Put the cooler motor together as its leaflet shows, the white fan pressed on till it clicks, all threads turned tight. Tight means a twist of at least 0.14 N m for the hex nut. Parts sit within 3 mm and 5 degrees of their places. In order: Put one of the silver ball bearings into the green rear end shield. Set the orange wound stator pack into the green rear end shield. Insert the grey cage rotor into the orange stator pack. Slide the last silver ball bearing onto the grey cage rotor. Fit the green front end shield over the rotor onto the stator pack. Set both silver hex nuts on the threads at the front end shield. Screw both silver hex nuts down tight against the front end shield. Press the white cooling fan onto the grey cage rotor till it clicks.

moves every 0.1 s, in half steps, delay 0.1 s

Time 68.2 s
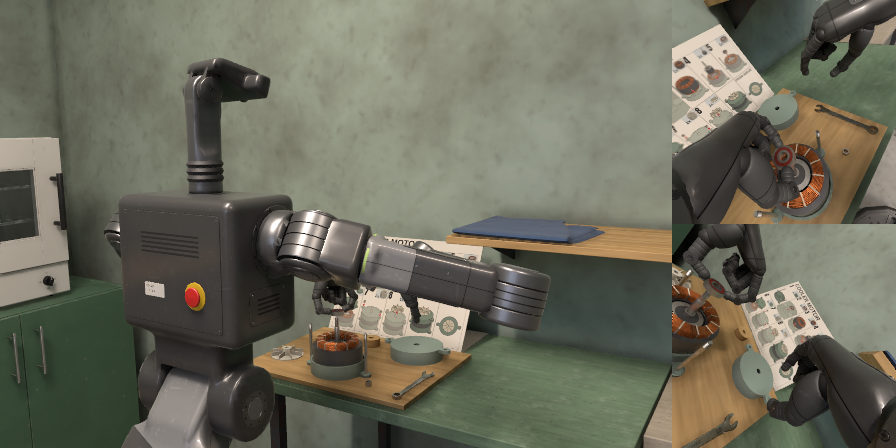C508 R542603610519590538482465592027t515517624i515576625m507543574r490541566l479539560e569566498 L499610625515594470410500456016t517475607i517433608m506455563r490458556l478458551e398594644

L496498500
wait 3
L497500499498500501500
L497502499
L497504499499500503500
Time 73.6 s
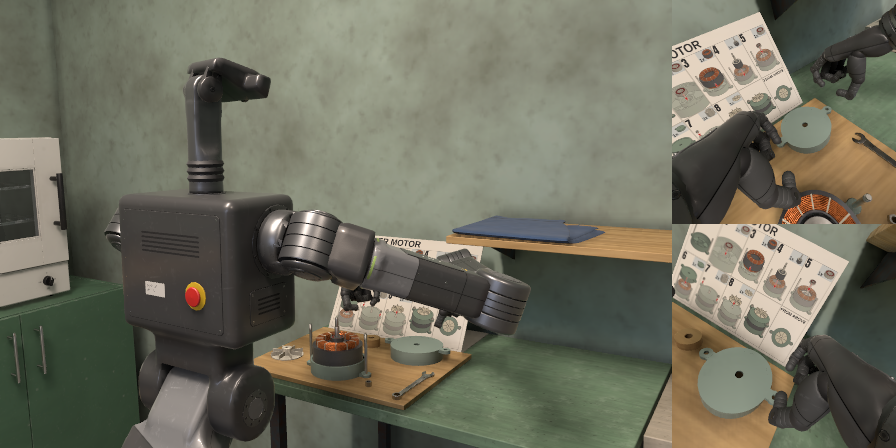C508 R563620634477595523545489589016t517525605i517568606m506543573r490540565l478540559e568574522 L518612643527592472425501433026t516481606i516425607m506456574r490460565l478460559e410594643

R509548505503520523500 L564556564499468492500
R503540503503516518500 L555558553501470493500
R500534500502510510500 L539560540501476493500
R497528499 L524556525502480495500
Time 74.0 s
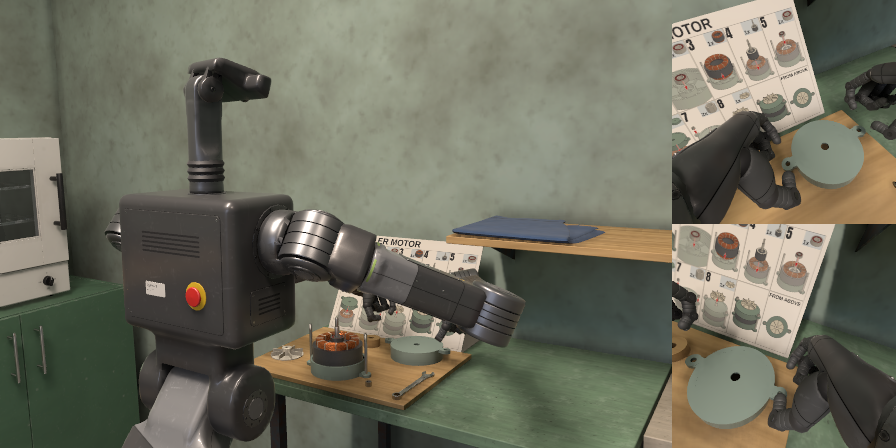C508 R564629635467590529557495582022t516521606i517573607m506543574r490540566l478539560e565580523 L531623654536590477440503420026t516481606i516425607m506456574r490460566l478460559e420597638

R496514500 L509546511
L502532504
L497518499
hold
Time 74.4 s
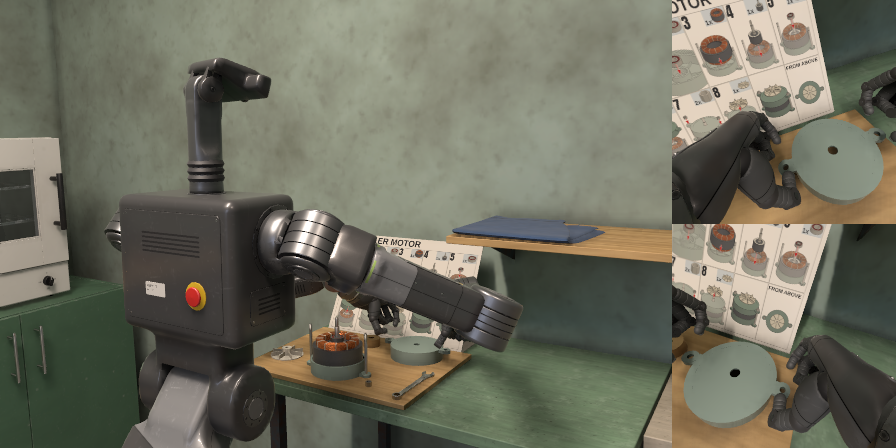C508 R564632636467590529558495581022t516521606i517573607m506543574r490540566l478539560e564582523 L534631657539590480445505416026t516481606i516425607m506456574r490460566l478460559e423600634

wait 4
R498496501
hold
hold
hold
R499506498 L497506499t500499500i500501500
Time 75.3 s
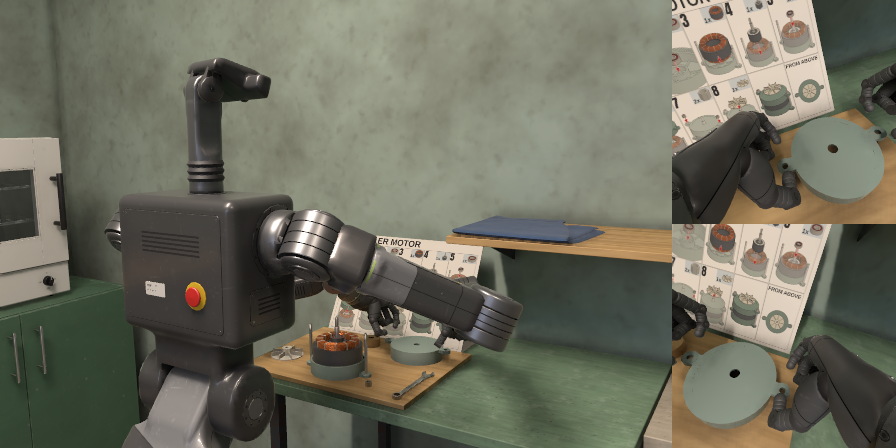C508 R564632636467590529558495581022t516521606i517573607m506543574r490540566l478539560e564582523 L534632657539590480445505416026t516481606i516425607m506456574r490460566l478460559e423600633

R498514496 L496516500t500497499i500503499m500500499r500500499
R497526497 L496528500t500499500i500501500m500500501r500499500
R497528499 L497530499t500497500i500503500m500500499r500500499
R497528499 L497528499t500500501i500500501m500500501r500500501e500504496
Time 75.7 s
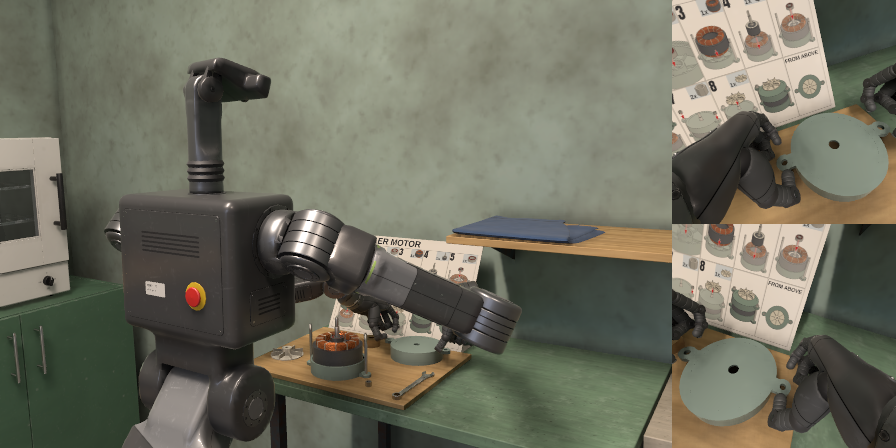C508 R564635635467590529558495581022t516521606i517573607m506543574r490540566l478539560e564583523 L533635657539590480445505416023t516480606i517426607m506456574r490460566l478460559e423601633

R497520499 L497520499t500499500i500502500r499500500
R496510500 Lt500501500i500499500r500500501
L498502501
hold
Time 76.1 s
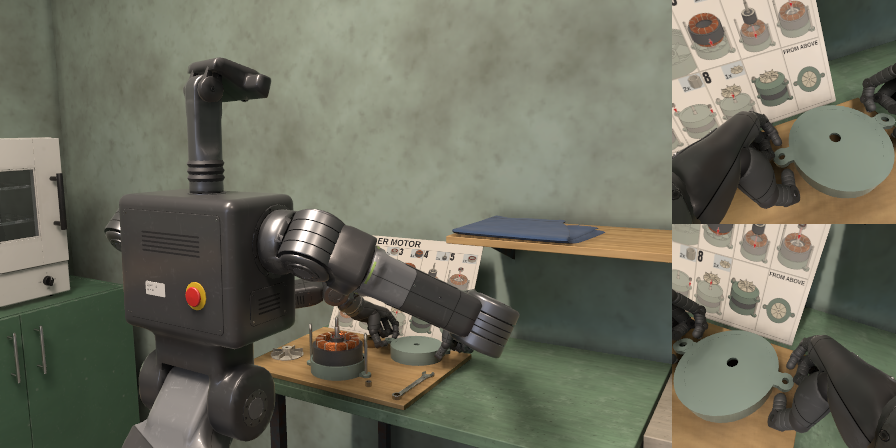C508 R564639635467590529558495581022t516521606i517573607m506543574r490540566l478539560e563585523 L533639657539590480445505416022t516479606i517427607m506456574r490460566l478460559e423602632

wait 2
Rt501505500i501496500 Lt501495500i501505500
hold
Ri501496501
Rt500502500i500496501 Lt500498500i500505500
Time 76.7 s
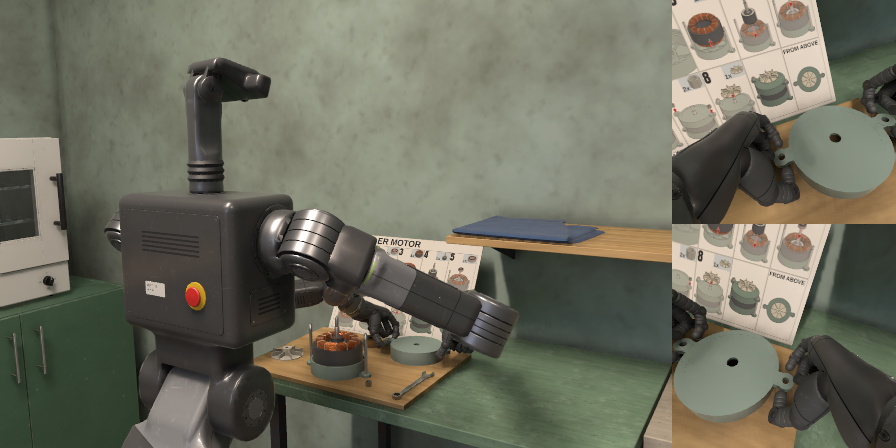C508 R564639635467590529558495581017t517525606i517570607m506543574r490540566l478539560e563585523 L534639657539590480445505416017t517475606i517431607m506456574r490460566l478460559e423602632

Ri500495500
Rt500501500i500495500 Lt500498500i500504500
Rt500503500i500495500 Lt500497500i500505500
Rt501504500i501495500 Lt501497500
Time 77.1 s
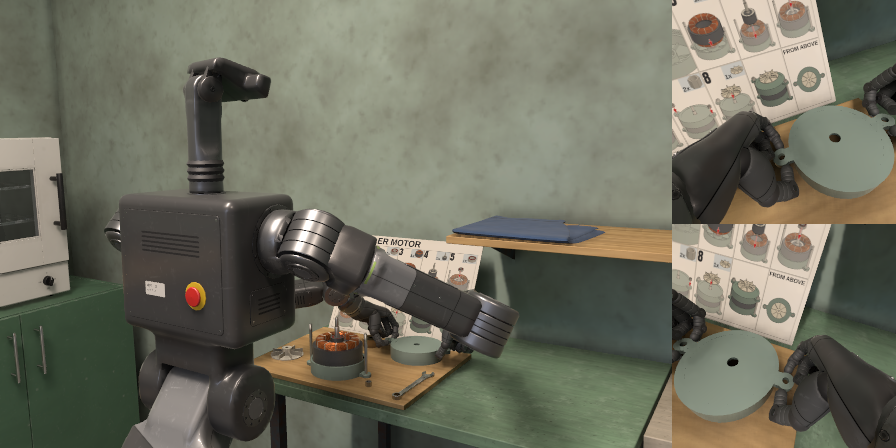C508 R564639635467590529558495581012t517527606i518564608m506543574r490540566l478539560e563585523 L534639657539590480445505416012t517473607i518435607m506456574r490460566l478460559e423602632

Rt500499500i500499500 Lt500501500i500501500
Rt500502499i501497498m500500499r500500499l501500499 Lt500498498i500502498m500500499r500500499
Rt500506497i501494496m500500497r500500497l501500497 Lt500494497i501505497m500500497r500500497l500500498
Rt501508497i502492496 Lt501491497i502507497l501500497
Rm500500497r500500497l501500497 Lt500493498i501507497m500500497r500500497
Rt500508497i501491496m500500497r500500497l501500498 Lt500492498i501509497m500500497r500500497l501499498
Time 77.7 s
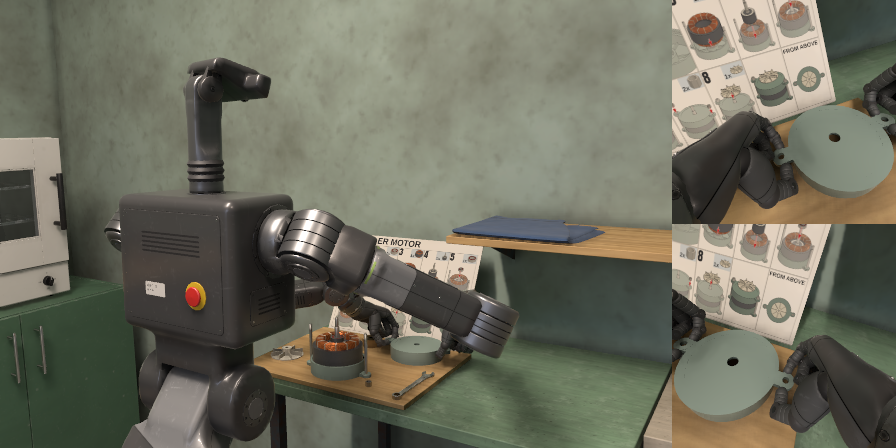C508 R564639635467590529558495581009t517529606i518563607m506543572r490540564l479539557e563585523 L534639657539590480445505416009t517471606i518437607m507456572r490460564l479460557e423602632

Rm500500497l500500498 Lt500495498i500506498m500500497r500500497l500500498
Rt500506498i501492497m500500497r500500497l500500498 Lt500497499i500504499m500500497r500500497l500500498
R500492500t500505498i501493497m500500497l500500498 L496494500m500500497r500500497l500500498
R500486500t500502499i501495498m500500497r500501497l500501498 L496488500m500500497l500499498
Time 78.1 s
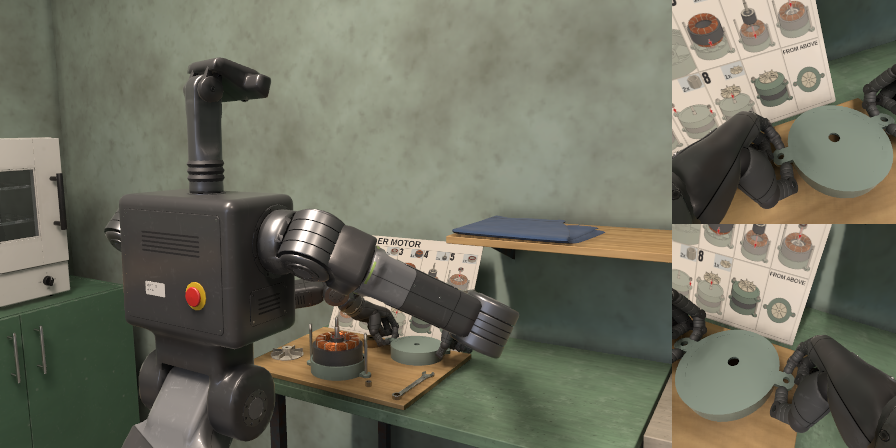C508 R564639635467590529558495581008t517530606i518563608m506543568r490540561l479539555e563585524 L534639657539590480445505416009t518470607i518437608m507456568r490460561l479460555e423602632

R499476498m500500497 L496476500t500498498i501505498m500500497r500499498l500499498
R497460499t500503498i501494497m500501498l500501499e511480495 L496462500t500497498m500499498
R492446497t500504497i501492496m500501498r499501499l500501499 L492446497499498498500i501507497m500499498l500499499
R486434493t500505497r499501499l500501499 L484438494t499495497i501507496r499499499l500499499
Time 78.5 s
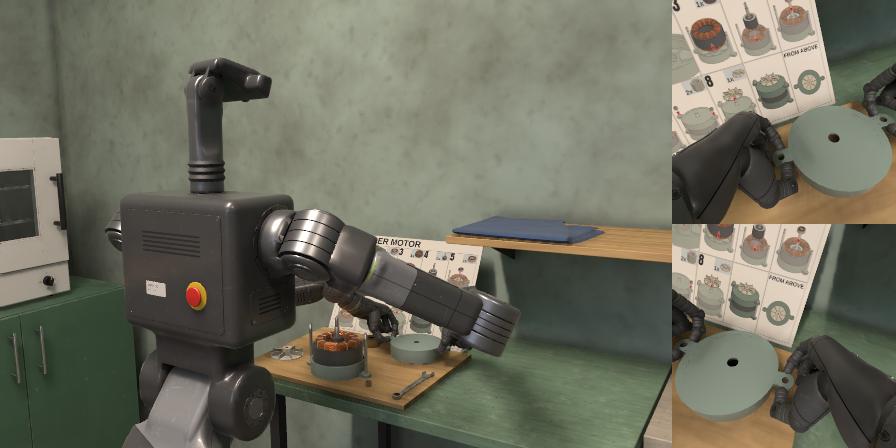C508 R564636635467590529558495581009t517529607i518563609m506544564r490541558l479540552e564583523 L533636657539590480445505416009t518470607i518437608m507456565r490459558l478459552e423602633

R473428488t501506497i502491496m500501499r500501499l500501499 L471428488t500494497i502508496
R460424482t501507496i502490495r500501499 L456424484i502509495m500500499r500499499e469484524
R446424475r500501499 L443422479t500493497r500499499
R434424474t500508496 L433426474
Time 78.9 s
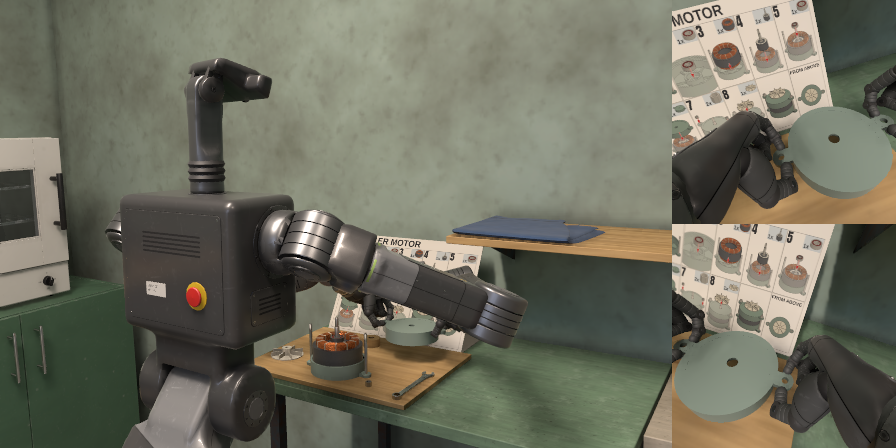C508 R560624634467590529558495581010t518529607i518563609m506545563r490542557l478542551e566579520 L529624655539590480446505416009t518470606i518438608m507455563r490459557l478458551e419600636

R428430468r500501499 L427430470r500499499
R422436466 L420436466
R420442465 L416442466
R415448464501498502500 L413450465
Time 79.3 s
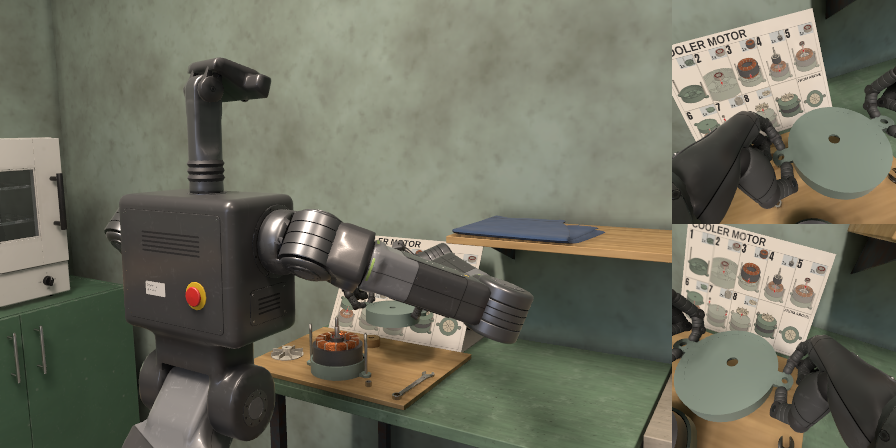C508 R547611628467590529558495581010t518529607i518563608m506545563r490543556l478542551e567576517 L516611649540590480446505416008t518470607i518438608m507455563r490457556l478458551e409599639

R413454463e503492503 L412454466
R413460463e501494508 L411460464e434490509
R415468464e500500515 L413468465e435490506
R423476468e496506517 L421476468e438490502
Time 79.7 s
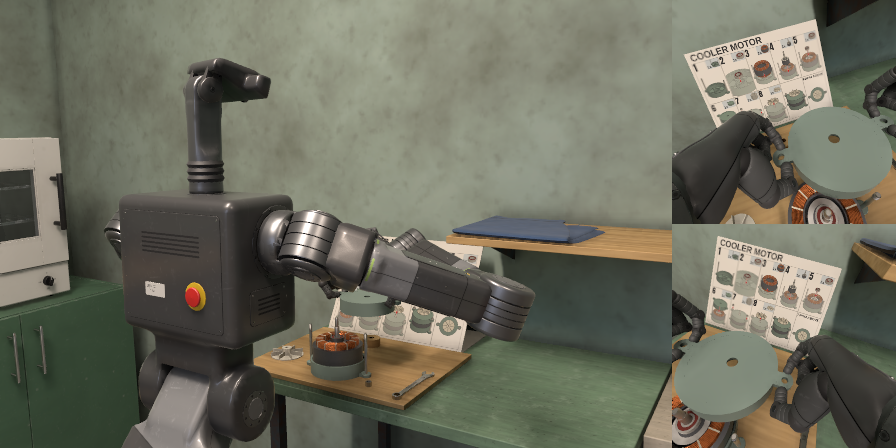C508 R531603622467589530558495581010t518529607i518563608m506545563r490543556l478542551e568575517 L500603643540590480446505416008t518470607i518438608m507455563r490457556l478458551e397598641

R434488472e494510518 L432488473e442496496
R444496476e494512516 L442498477e447498494
R457510481e493516509 L458510483e456502488
R473524488e492518501 L473524488e464506487
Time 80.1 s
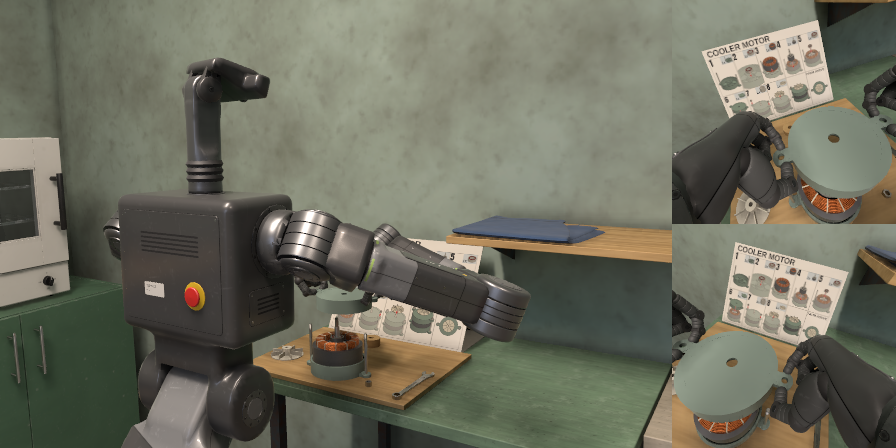C508 R518600616467589530558495582010t518529607i518563608m506545563r490543556l478542551e567577520 L487600637540590480446505416008t518470607i518438608m507455563r490457556l478458551e386597640

R486534493e493518494 L486534493e471510484
R494540496 L492540497e478512483
R497534499 L497534499e483510486
R499526498 L497526499
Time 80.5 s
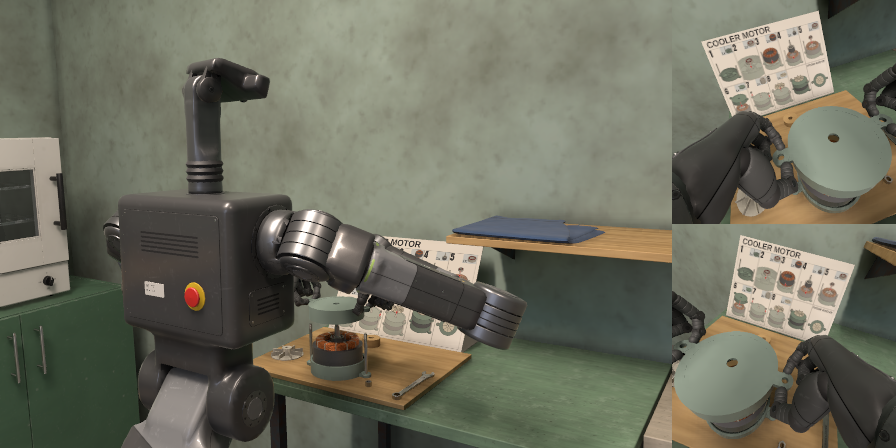C508 R515606615466589529558495582010t518529607i518563608m506545563r490543556l478542551e565580519 L483607636539590480446505416008t518470607i518438608m507455563r490457556l478458551e380599637

R499516498 L497514499
hold
Lt499494497i501510494
hold
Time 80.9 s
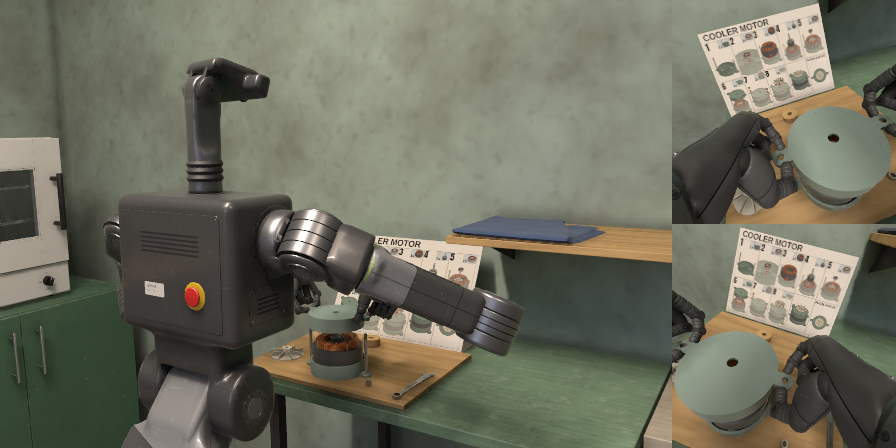C508 R514611615466589529558495582010t517529607i518563608m506545563r490543556l478542551e564582518 L483611636539590480446505416008t518470607i518438608m507455563r490457556l478458551e378600636

L498496501500498500500
hold
hold
R503500497 L499498498502500499500
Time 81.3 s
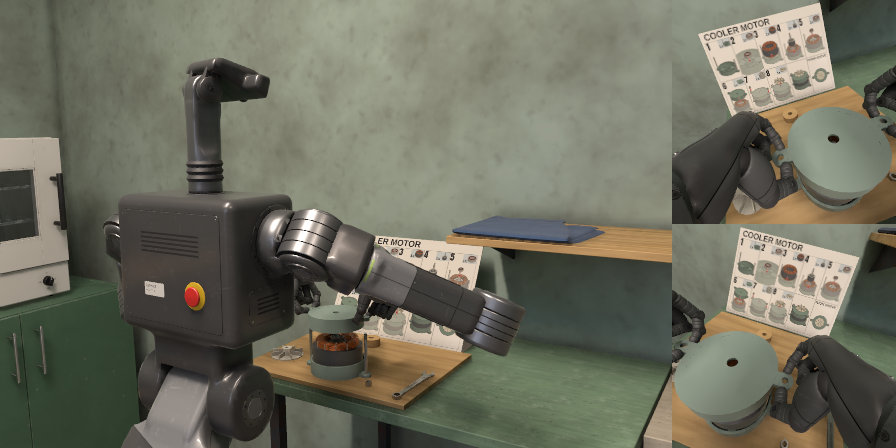C508 R514611615466589529557495582010t517529607i518563608m506545563r490543556l478542551e564582518 L483611636539590480447504415008t518470607i518438608m507455563r490457556l478458551e379600636

R502504495502500499500 L501502497503500501500
R502510495 L501508497
R500512496 L499512498
R501516497 L497514499
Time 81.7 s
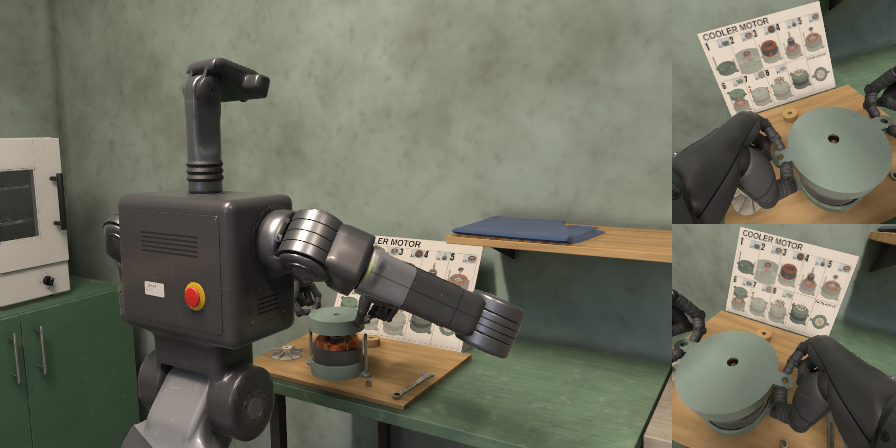C508 R515613615467589530557494582010t517529607i518563608m506545563r490543556l478542551e564583517 L484612636539590481447505416008t517470607i518438608m507455563r490457556l478458551e379601635

R501516497 L497516499
R499516498 L497516499
R499516498 L497516499
R499512498 L497512499
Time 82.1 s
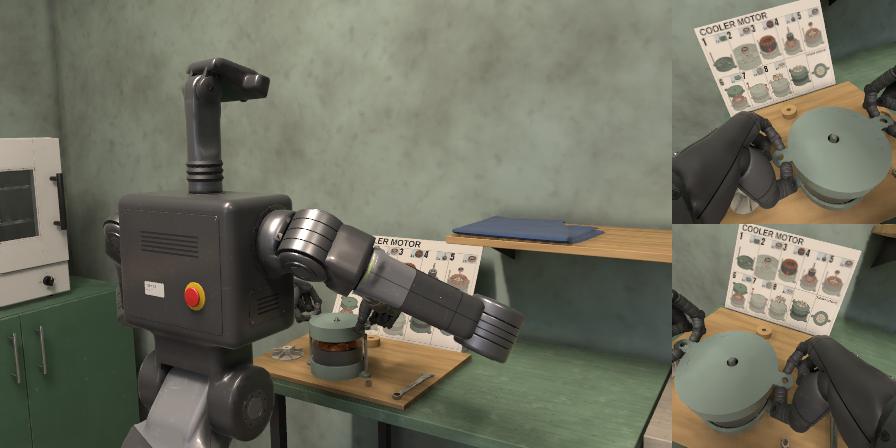C508 R515616615467589530557494582010t517529607i518563608m506545563r490543556l478542551e564584516 L484616636539590481447505416008t517470607i518438608m507455563r490457556l478458551e378602634

R501510497 L497510499
R499508498 L498508501
R499508498 L498508501
R500506500 L498506501
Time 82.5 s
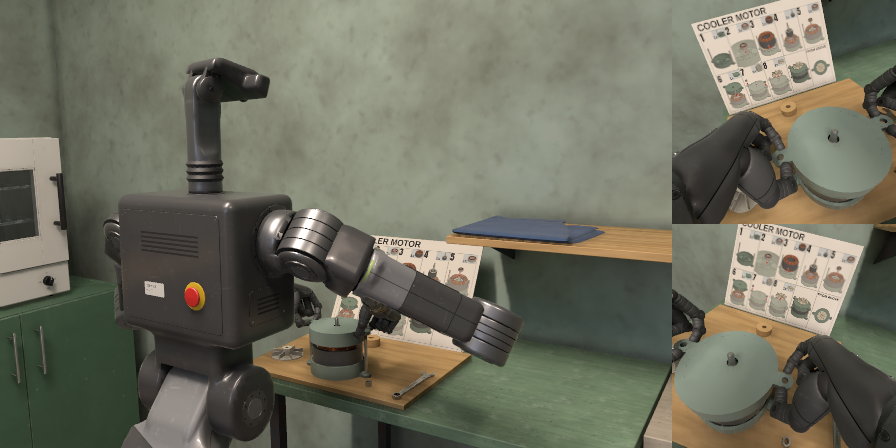C508 R515619615467589530557494582010t517529607i518563608m506545563r490543556l478542551e563586515 L484619636539590481447505416008t517470607i518438608m507455563r490457556l478458551e377603633

R502506499 L497506499
R501506497 L497506499
R499508498 L497508499
R499508498 L497508499
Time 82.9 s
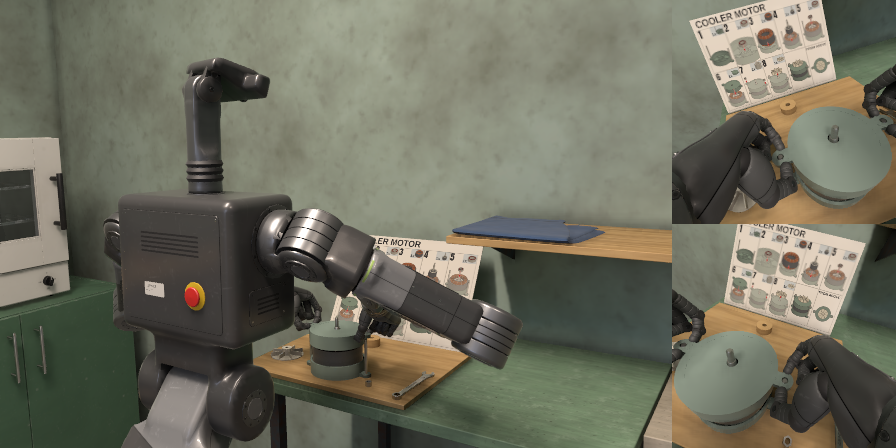C508 R515621615467589530557494582010t517529607i518563608m506545563r490543556l478542551e562586515 L484621636539590481447505416008t517470607i518438608m507455563r490457556l478458551e376603632

R499508498 L497508499
R499506498 L498506501
R501506497 L498504501
hold
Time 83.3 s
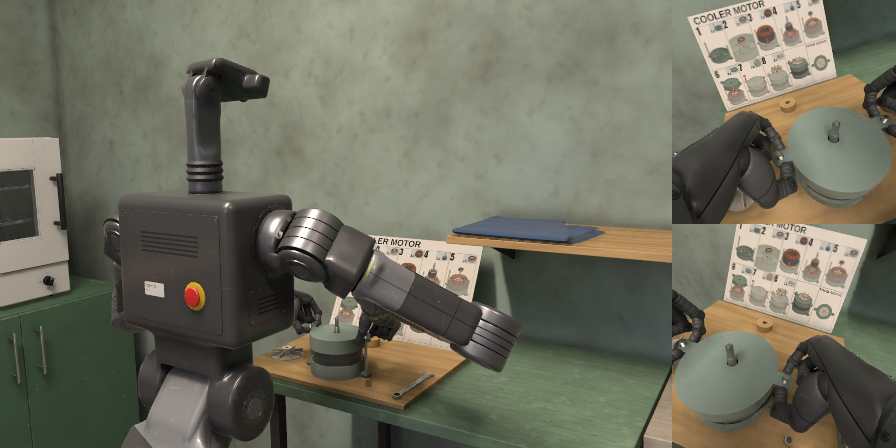C508 R515623615467589530557494582010t517529607i518563608m506545563r490543556l478542551e562588515 L484623636539590481447505415008t517470607i518438608m507455563r490457556l478458551e376604631

L497498499
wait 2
R499498498t500504498i501495497 L497498499t500497499i501505497
Rt500500501i500499500 Lt499500500i500501500
Rt500499500i500501500 Lt500501500i500499500
Rt500498500i500501500 Lt500502500i500499500
Rt500497499i500502499 Lt500503499i500498499
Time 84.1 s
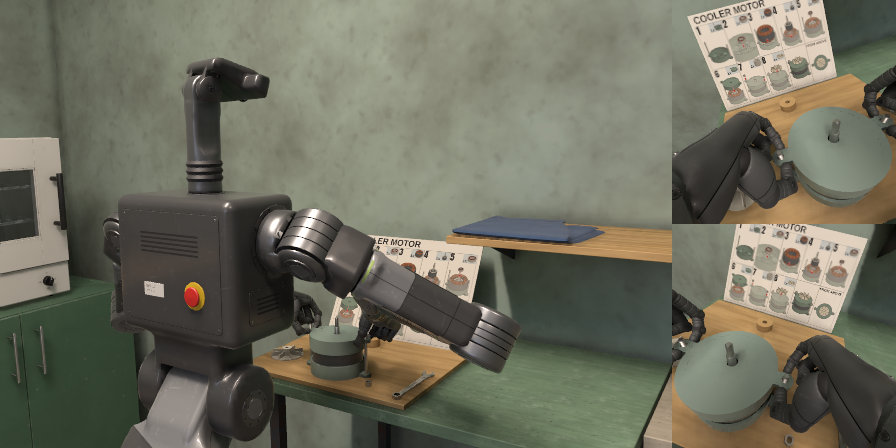C508 R515624615467589530557494582011t518528608i518564609m506545563r490543556l478542551e562588514 L484624636539590481447505416010t517471607i517436609m507455563r490457556l478458551e375604631

Rt500497500i500502500 Lt500503500i500498499
Rt499495499i499506499m500499504r500498504l501498502 Lt499506500i499493499m500501504r500500503l500502502
Rt499498499i499505499m500499506r500499503l500499503 Lt499503500i499495500m500502507r500501504l500501503
Ri499503499m500500506r500498507l500498506 Lm500501509r500503504l501502505
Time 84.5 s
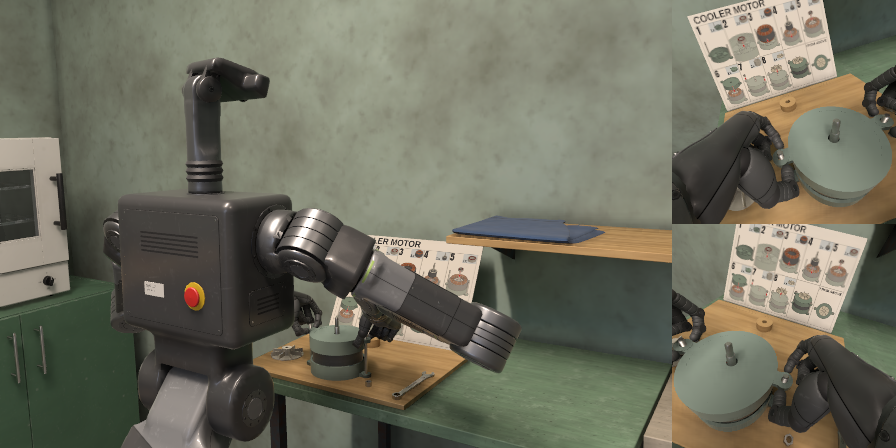C508 R515624614467589530558494582017t517524607i517568609m506545564r490542557l478541552e562588514 L484624636539590481447505416016t517475607i517433608m507456564r490457557l478459552e375604631

Rm500500506 Lr500502505l500501504
R500490500m500499505r500500504l500500502 L500492500m500499504r500500504l500500503
R500478500m500499504r500500502l501500502 L500478500r500500504l500500502
R500468496499500498500r500500502 L503466503503508501500m500500502
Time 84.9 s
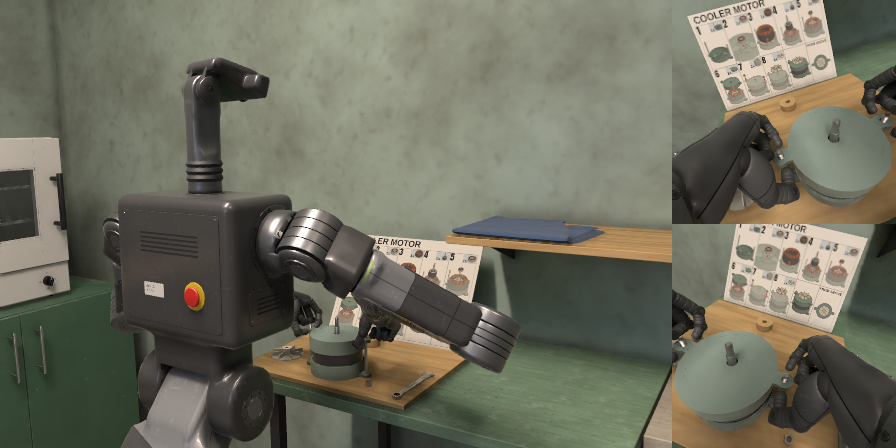C508 R515624614467589530557494582019t517524606i517571608m506544572r490541563l478539557e562588514 L484623636539590481447505415018t516476607i517430608m507457573r490460563l478460557e375604631

R502466488495502493500 L509462505503518503500r500500502l501500501
R502474473489504489500l500500501 L519466514506530508500l501500501
R502484458485506485500r500500501e510482509 L534474523507540512500
R503498446481508482500 L546484532511548515500l500501501
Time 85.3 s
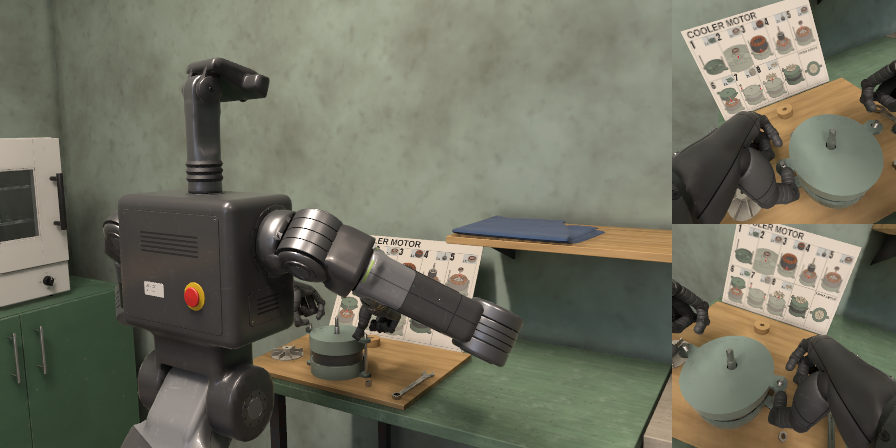C508 R515618612470591528558495581018t517524606i517571608m506543574r490541565l479539559e563585516 L485617636535591479438506421018t516476606i517430608m507457574r490460566l479460558e378600635

R506508443481508480500 L555492537513554514500
R505520450481508480500 L558500540514558513500
R501530467484506483500 L558506538515560511500
R497542484482506484500 L555516537517560510500
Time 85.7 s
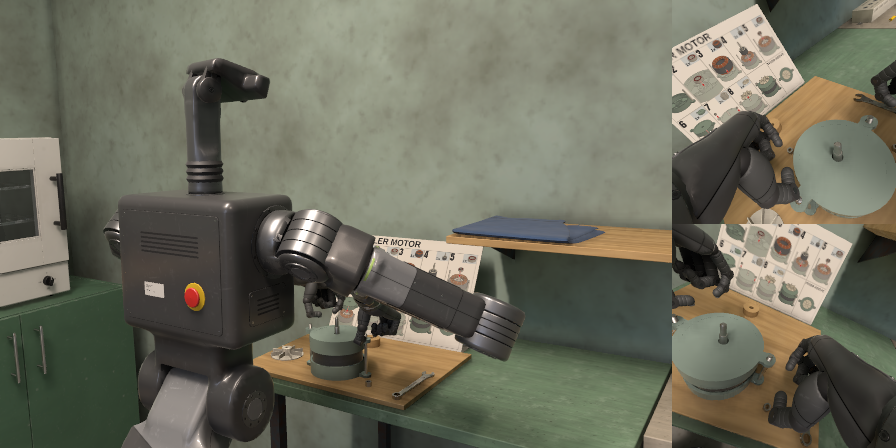C508 R517619602483597518562497578018t517524606i517571608m506543574r490541566l478539559e564584516 L494616643518596477415503447018t516476606i517430608m507457574r490460566l479461559e389593644

R497552497481508482500 L552522535518558507500
R496558502481508482500 L546532531520556507500
R494556502482506484500 L534540523519554505500
R496546502486504488500e484518529 L521546513519552503500
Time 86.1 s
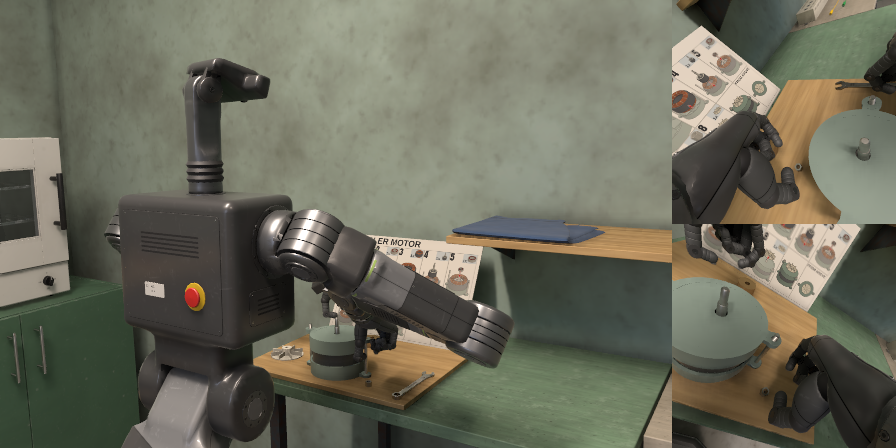C508 R517629600495600506565499576018t517524606i517571608m506543574r490541566l478539559e560589523 L504620650504599484401502484018t516476606i517430608m507457574r490460566l479461559e402588647

R497534499e489510515 L508550503517550499500
R497522499e494504502 L501550497516546497500
L498548496514540498500
R497502499500500500500 L498538496513528499500
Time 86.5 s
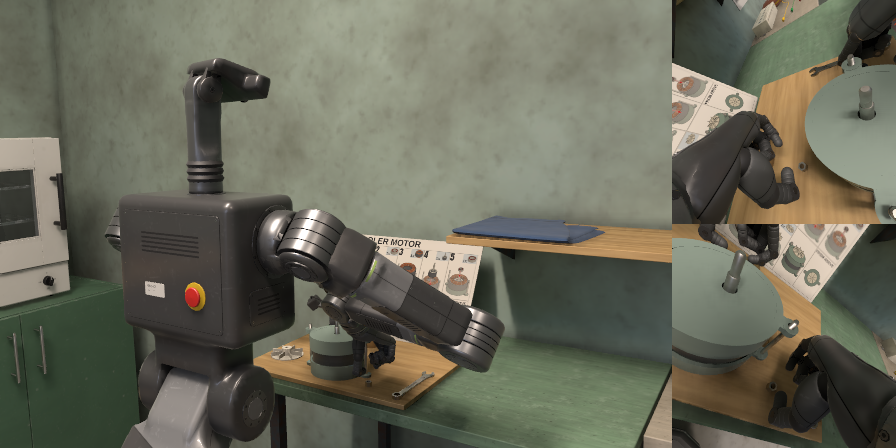C508 R517637600500600500567500575018t517524606i517571608m506543574r490541566l478539559e558592526 L507630652500600495401501517018t516476606i517430608m507457574r490460566l479461559e408588647

L497532497506514499500
L497522499
hold
hold
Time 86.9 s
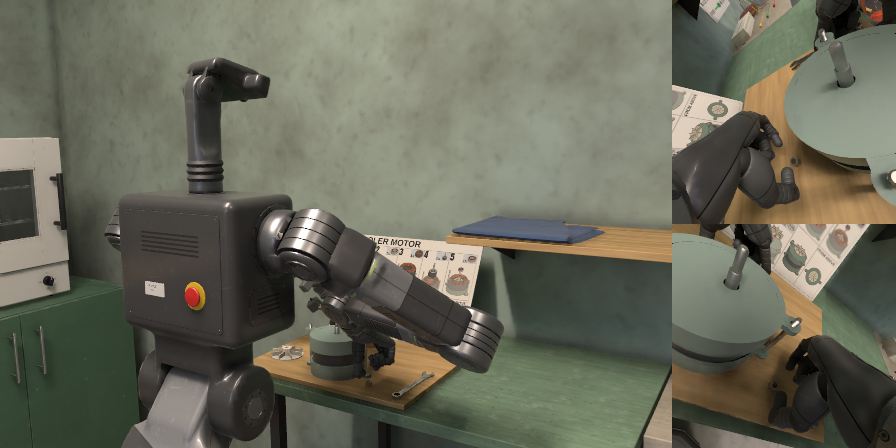C508 R517637600500600500567500575018t517524606i517571608m506543574r490541566l478539559e558592526 L507637652500600500404500529018t516476606i517430608m507457574r490460566l479461559e409590645

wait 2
L497498499
R499502498500498500500 L497502499t500499500i500501500
R499510498500496500500t500503500i500497499r500500499 L497510497t501497499i501504498m500500499r500500499l500500499
R499520498499494498500t500502500i500498500r500499500 L498520496t501498500i501503500m499500500r499500500l501500500
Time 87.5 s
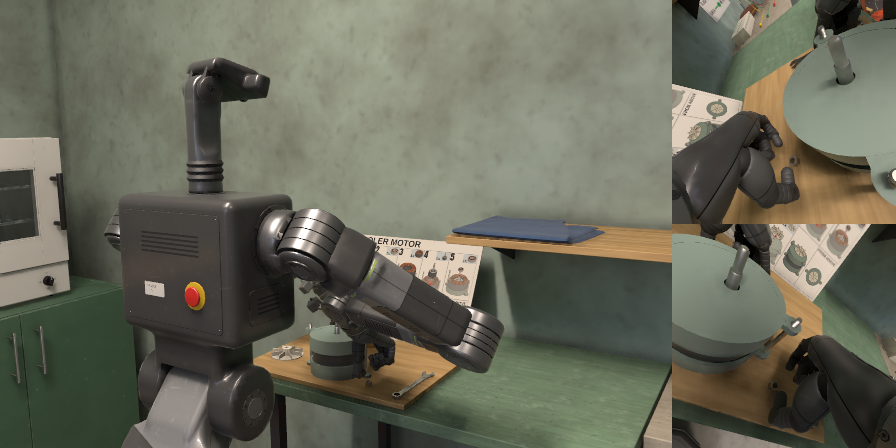C508 R517638600500600500566500575018t517524606i517571608m506543574r490541566l478539559e558592526 L507638652500600500404500529017t517476606i517430608m507457574r490460566l479461559e409590645

R499526498 L498526496i500502499
R499526498t501504499i501496499m500500498r500500498l501500499 L499526498t500496499i500504499m500500498r500500498l500499499
R497522499t500499500i500499500m500500501r500501500l501500500 L497522499t500501500i500501500m501500500r500500501l500500501
R497514499t500502500i500497499m500500499r500500499 L499514498t500498499i501504499m500500499r500500499l500500499
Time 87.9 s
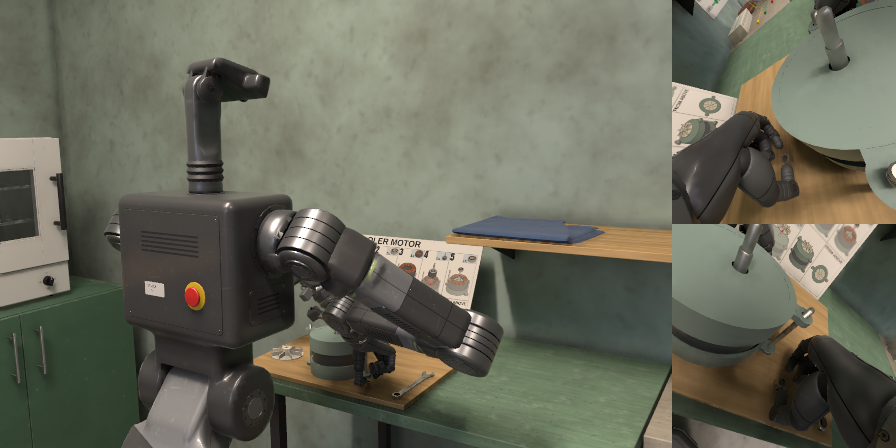C508 R517643599500600500564500577013t517527605i518567607m506543573r490540565l479539559e557593524 L507643652500600500404500529012t517472606i518434607m506457573r490460565l479461559e409592644

Rt500499501i500500501m500500501r500500501l500500501 Lt500501501i500498501m500500501r500500501l500500501
Rt500501500i500498500
Rt500500501i500501501
hold
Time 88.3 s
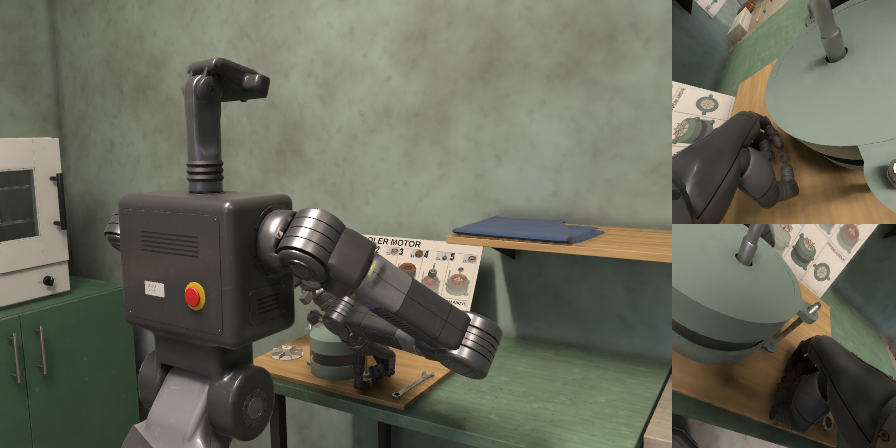C508 R517644599500600500564500576012t517527606i517566607m506543574r490540566l479539559e557594524 L507644652500600500404500529013t517473607i518433608m506457574r490460566l478461560e410593643

Rt500502500i500498500 Lt500497500i500503500
Rt500505500i500495500 L498498501t500495500i500505500
Li500505500
Ri501495500 Li500505500
Ri501495500 Li500505500
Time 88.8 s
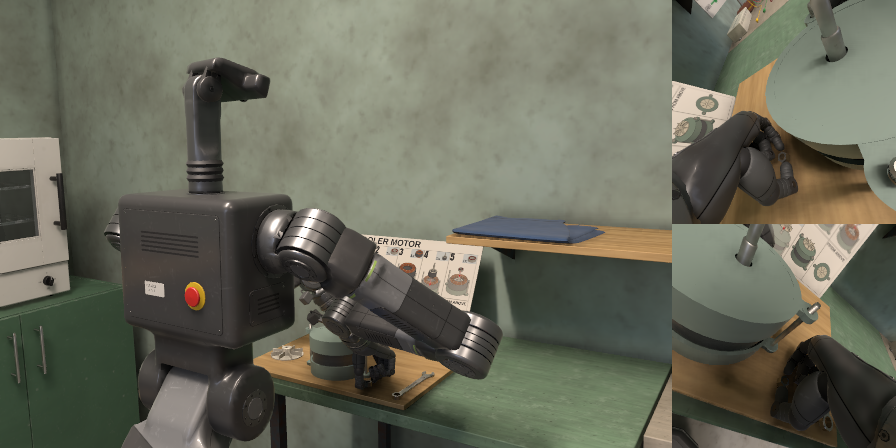C508 R517644599500600500564500576007t517531607i518563608m506543574r490540566l479539560e557594524 L507644652500600500404500529007t517469607i518437608m506457574r490460566l478461560e410593643

Rt501501500i501495500 Lt500498500i500505500
Rt500502500i500495500 Lt500497500i500505500
Rt501500499i500499499 Lt500499500i500501500
Rt500503497i500498497m500500498r500500498l500500498 Lt501499498i501502498l501500499
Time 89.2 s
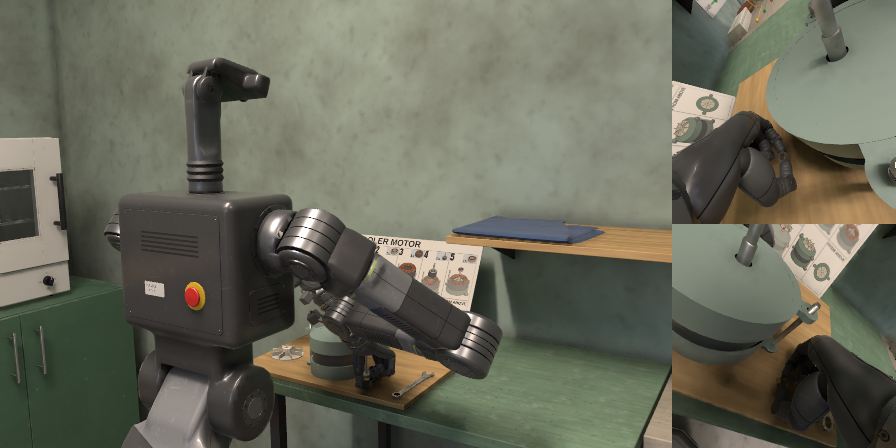C508 R517644599500600500564500576003t517532607i519558608m506543574r490540566l479539560e557594524 L507644652500600500404500529003t517467607i518442608m506457574r490460566l478461560e410593643

Rt501505496i501496496m500500497r500500497 Lt501497497i501504497m500500497r500500497l501500498
Ri501496498m500500497l501500497 Lt501495497i501506497l501500497
Rt500505498i501494498m500500497r500500497 Lm500500497r500500497
Rt500504499m500500497r500500497l501501498 L499496498t500495498i501507497m500500497r500500497l501500498
